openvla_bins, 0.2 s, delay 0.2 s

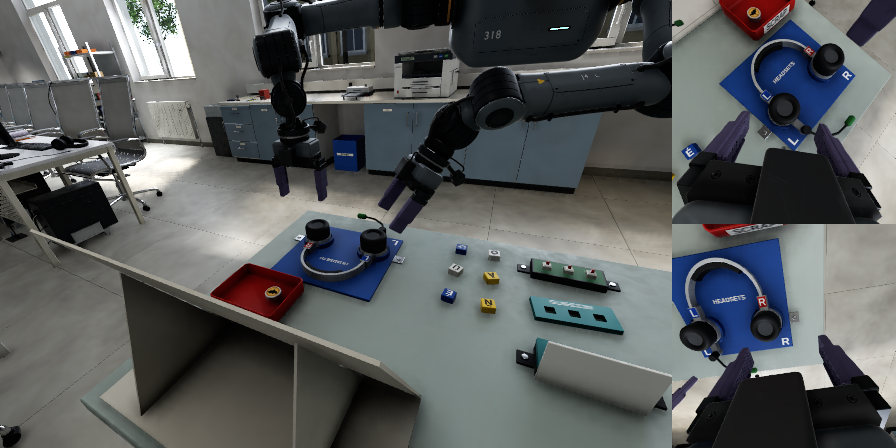R -78 -75 717, 9 87 49, -90 -14 41, 94. L 118 -21 647, -50 78 38, -9 -48 87, 94. Base. Camera 412, -8 -87 -49

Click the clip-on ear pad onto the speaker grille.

128 128 128 128 128 128 254 134 119 124 128 128 128 255 128 128 128
